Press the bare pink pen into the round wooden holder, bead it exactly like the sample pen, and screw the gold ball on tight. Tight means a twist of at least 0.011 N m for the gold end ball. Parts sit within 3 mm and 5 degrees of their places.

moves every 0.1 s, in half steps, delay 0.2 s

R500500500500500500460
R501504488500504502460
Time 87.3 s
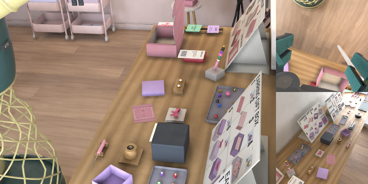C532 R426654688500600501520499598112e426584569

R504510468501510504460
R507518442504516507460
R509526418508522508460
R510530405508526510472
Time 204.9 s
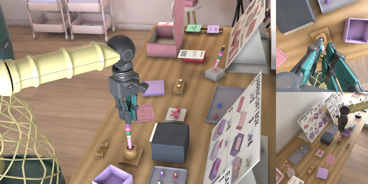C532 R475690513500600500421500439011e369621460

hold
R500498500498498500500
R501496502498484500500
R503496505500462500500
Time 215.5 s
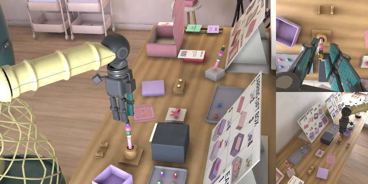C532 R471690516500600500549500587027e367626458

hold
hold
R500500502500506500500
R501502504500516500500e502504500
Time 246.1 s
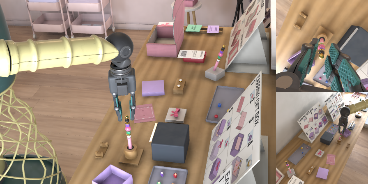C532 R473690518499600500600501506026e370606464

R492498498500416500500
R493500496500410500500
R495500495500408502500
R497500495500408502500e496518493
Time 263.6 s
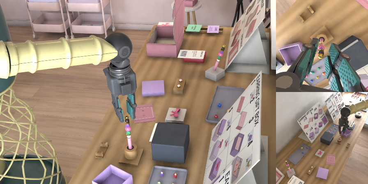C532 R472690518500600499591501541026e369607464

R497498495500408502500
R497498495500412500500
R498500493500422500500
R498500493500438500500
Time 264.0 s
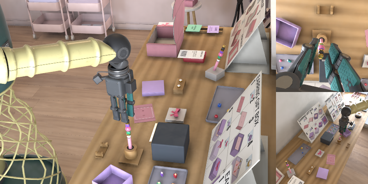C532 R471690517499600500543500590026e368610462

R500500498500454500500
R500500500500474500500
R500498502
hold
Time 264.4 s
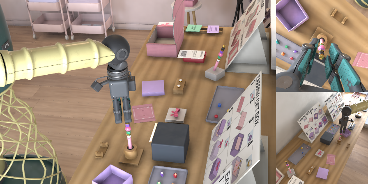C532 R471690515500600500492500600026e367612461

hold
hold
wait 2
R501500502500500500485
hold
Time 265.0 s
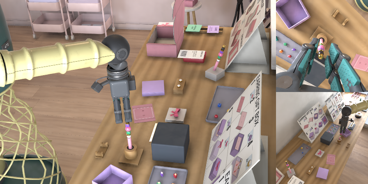C532 R471690515500600500491500600026e367612461

hold
hold
R498498501500504500497
R500498502500510500500
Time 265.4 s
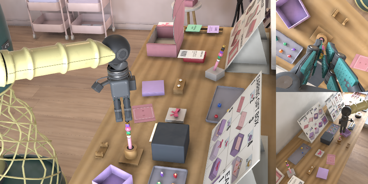C532 R471690515500600500491500600012e367612461

R500498502500518500500
R499498504500526500500
R499498504500532500500e502502500
R499498504498536500500
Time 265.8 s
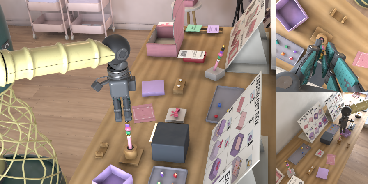C532 R471690516500600500505500600011e367611461

R499498504498536500500
R499498504500536500500
R501498504500536500500
R501498504500536500500
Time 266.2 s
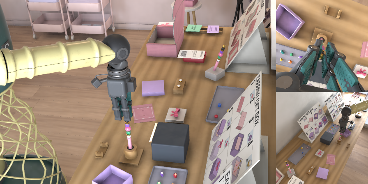C532 R471690516500600500529500596011e367611461

R501498504500536500500
R501498504500538500500
R501498504500538500500
R501500504500536500500
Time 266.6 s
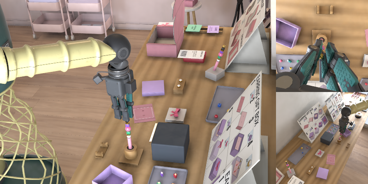C532 R471690517500600500554500584011e368610462

R501500504500536500500
R501500504500536500500
R501500502498536500500
R501500502498536500500
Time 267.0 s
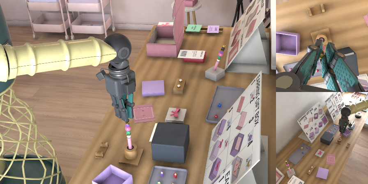C532 R472690517499600500578500562011e369608463

R501500504500536500500e502502500
R501500502500536500500
R501500502500536500500
R501500502500536500500
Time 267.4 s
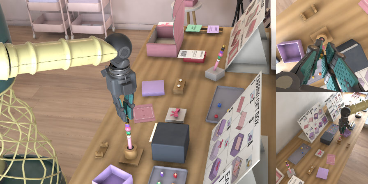C532 R472690518500600500591501541011e369608463

R501500502500536500500
R502500500500534500508
R502500500500528500500
R502498500500522500500
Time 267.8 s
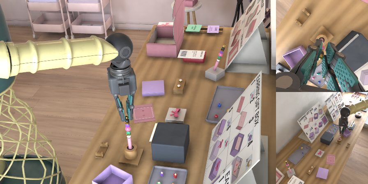C532 R473690518499600500599501512012e370606464

R500498502500514500500
R500498502
hold
hold
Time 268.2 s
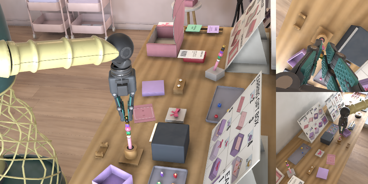C532 R473690518499600500600501500012e370606465

R500498502500500500514
hold
hold
hold
R500498500500490500500
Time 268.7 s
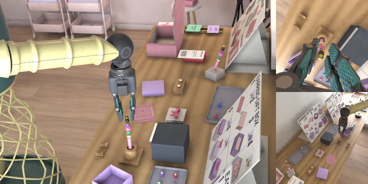C532 R473690518499600500600501500026e370606465

R498498500500474500500
R496498501500454500500
R494498500500434500500
R492500498500420500500
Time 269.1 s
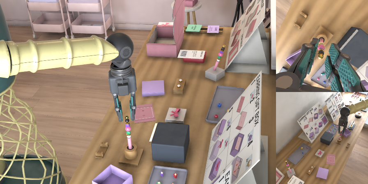C532 R473690518499600500600501510026e370606464

R493500496500412500500
R495500497500410500500
R495500495500408502500e496518493
R497500495500410502500
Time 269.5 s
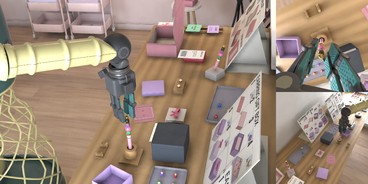C532 R472690517500600500571500570026e368609462

R498498493500416500500
R499498496500428500500
R499500498500446500500
R500500498500466500500
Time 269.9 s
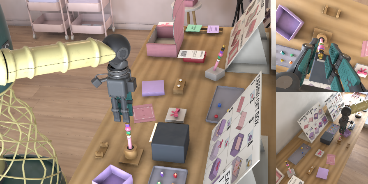C532 R471690516500600500520500598026e367611461

R500498500500484500500
hold
hold
hold
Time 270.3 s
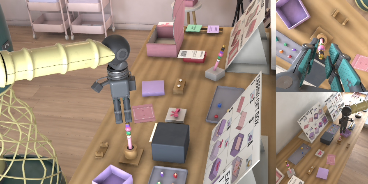C532 R471690515500600500491500600026e367612461

R500500500500502500485
hold
hold
hold
R500498502500504500497
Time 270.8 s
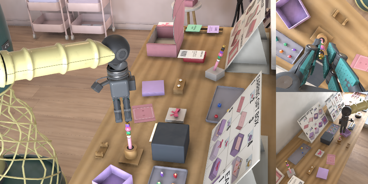C532 R471690515500600500492500600012e367612461

R501498502500510500500
R501498502500518500500
R499498504500526500500
R499498504498532500500
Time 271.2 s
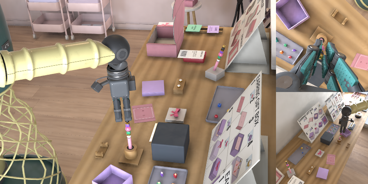C532 R471690515500600500497500600012e367612461

R501498504498534500500
R501500504500536500500
R499500504500538500500
R499500504500536500500
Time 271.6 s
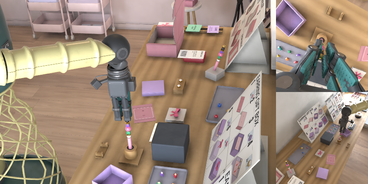C532 R471690516500600500518501598012e367611462

R501498504500536500500
R501498502500536500500e502502500
R501500502500536500500
R501500504500538500500
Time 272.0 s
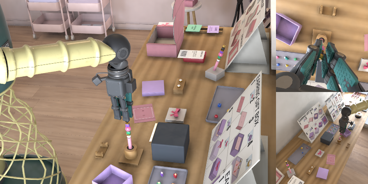C532 R471690517499600500545500589012e368610462

R501500504498538500500
R501498502498536500500
R501498502500536498500
R501498502500536498500
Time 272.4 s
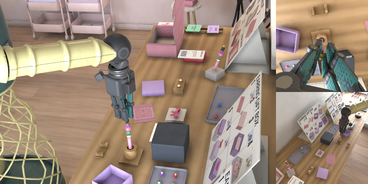C532 R472690517499600500569501573012e368609463

R501500502500536500500
R503500503500536500500
R503500503500536500500
R501500502500538500500
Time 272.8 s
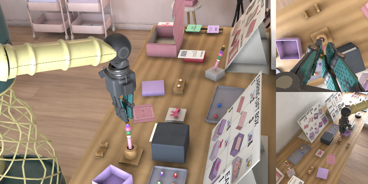C532 R472690518500600500586500551011e369608463

R501500502500538500500
R501500502498534500500
R502500500498532500500
R502498500500528500500
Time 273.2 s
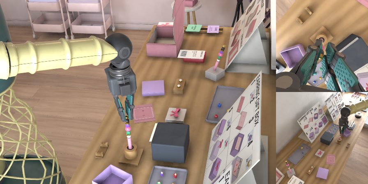C532 R473690518500600500597500524012e369607464

R502498500500522500500
R500498502500514500500
R500498502
hold
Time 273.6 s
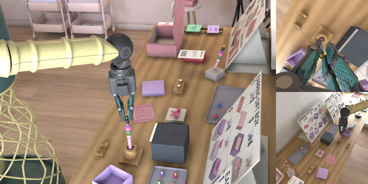C532 R473690518500600500600500503012e370605465

hold
R500498502500500500515
hold
hold
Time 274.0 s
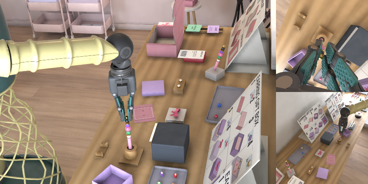C532 R473690518500600500600500501012e370605465

hold
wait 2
R498498501500482500500
R496498501500462500500e496514493
R494498499500442500500
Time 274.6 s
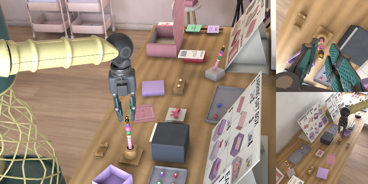C532 R473690518500600500600500501027e370605465

R494500499500428502500
R494500499500418502500
R494498499500410500500
R495498495500408500500
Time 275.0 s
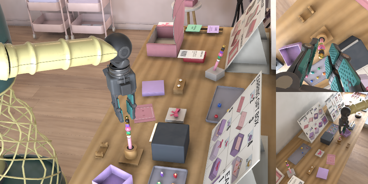C532 R472690518500600500591501541027e369608463

R496500493500408500500
R498500493500412502500
R497500495500420502500
R499500498500438500500
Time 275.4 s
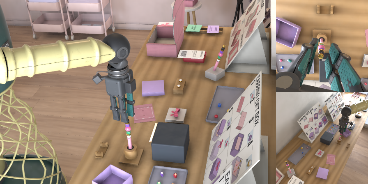C532 R471690516500600500543500590027e367610462

R500500498500456500500
R500498498500476500500
R500498500500492500500
R500498502
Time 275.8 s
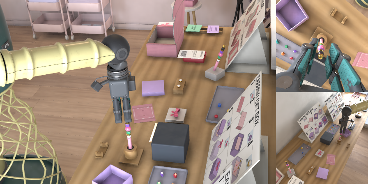C532 R471690515500600500495500600027e367612461

hold
hold
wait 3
R500500502500500500483
hold
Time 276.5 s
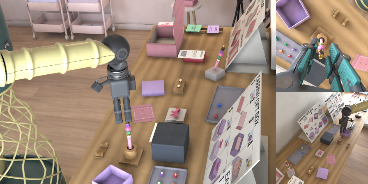C532 R471690515500600500491500600027e367612461

hold
hold
R500498502500504500500
R500498502500510500497
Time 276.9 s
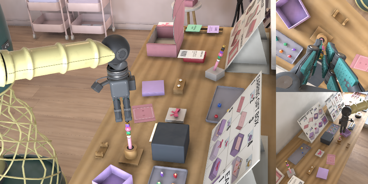C532 R471690515500600500491500600012e367612461

R501498502500516500500e504504501
R501498504500524500500
R499500504500530500500
R499500504500532500500
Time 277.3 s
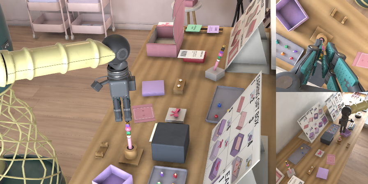C532 R471690516500600500501500600012e367612461

R501500504500532500500
R501500504500534500500
R501500504500534500500
R499500504500530500500
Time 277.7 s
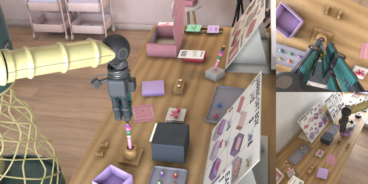C532 R471690516500600500526500597011e367611461

R500500502500524500500
R500500502500520500500
R500500502500514500500
hold
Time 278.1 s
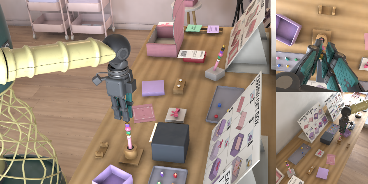C532 R471690517500600500546500589012e368610462

hold
R500500502500500500515
hold
hold
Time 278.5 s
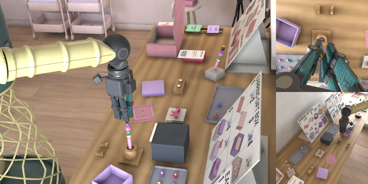C532 R471690517500600500549500587012e368610462

hold
R502496500
R502482500
R500466502
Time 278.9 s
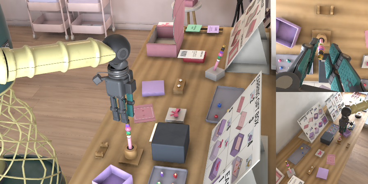C532 R471690517500600500549500587027e368610462

R500448502
R500434502
R500430502
R500434502e495484503
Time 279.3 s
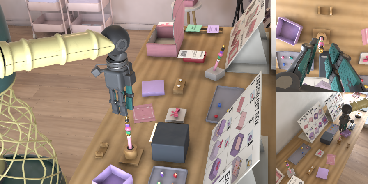C532 R471681517500600500549500587027e367607462

R500450502
R500468500
R502484500
hold
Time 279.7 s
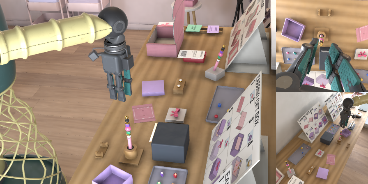C532 R471669517500600500549500587027e365604463

R500500502
hold
hold
hold
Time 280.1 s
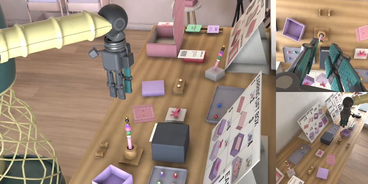C532 R471668517500600500549500587027e365603463

hold
hold
hold
hold
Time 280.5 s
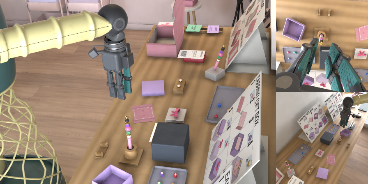C532 R471668517500600500549500587027e365603463

hold
hold
hold
hold
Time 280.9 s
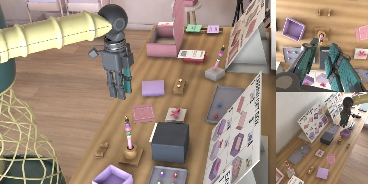C532 R471668517500600500549500587027e365603463

done
